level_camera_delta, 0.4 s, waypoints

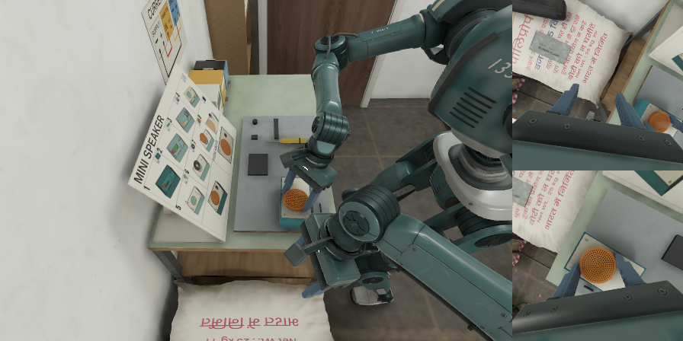R 86 592 377, -28 93 -22, -63 0 78, 64. L 72 517 165, -32 94 -6, -21 -1 98, 66. Base. Camera 1489, -2 78 62, 100 3 0

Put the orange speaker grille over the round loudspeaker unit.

R500509501501500498490 L499502499500500500500 B500500500
